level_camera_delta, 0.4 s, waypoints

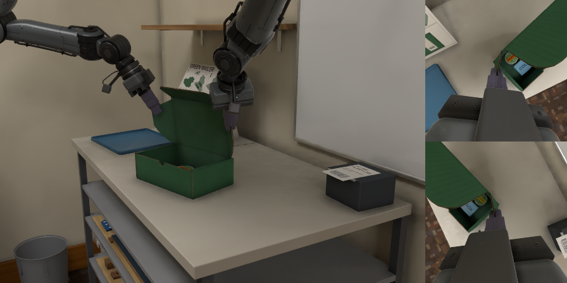R 40 241 1093, -2 84 54, 98 -11 19, 2. L -164 242 1289, 53 85 3, -12 11 -99, 2. Base. Camera 422, 0 25 97, 100 1 0

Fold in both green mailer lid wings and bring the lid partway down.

R483503499506535503498 L500503484498465493499
